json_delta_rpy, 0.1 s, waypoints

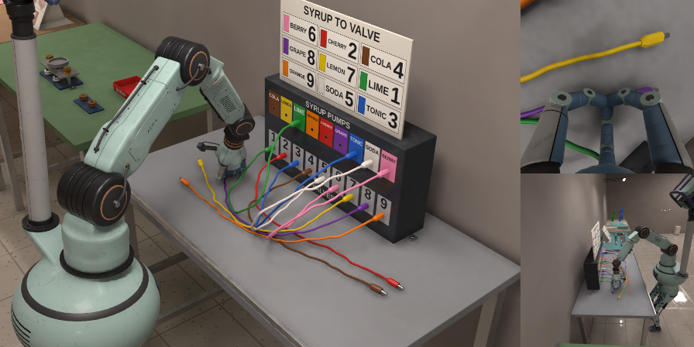R 519 278 7, 5 37 -93, 90 38 20, 0, tips 0 -8 132, 6 3 134, -7 3 134. Base. Camera -477 -1204 1101, 52 68 -52, 79 -61 0

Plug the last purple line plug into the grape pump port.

{"arm": {"position": {"x": 12.1, "y": -3.5, "z": -2.8}, "rotation": {"roll": -0.1, "pitch": 0.0, "yaw": -2.7}, "thumb": {"thumb_x": 0.0, "thumb_y": 1.9, "thumb_z": -1.1}, "index": {"index_x": -5.9, "index_y": -2.7, "index_z": -3.8}, "middle": {"middle_x": 5.0, "middle_y": -2.7, "middle_z": -3.8}}, "base": {"forward": 0.4, "left": 0.2, "turn_left": 0.0}}
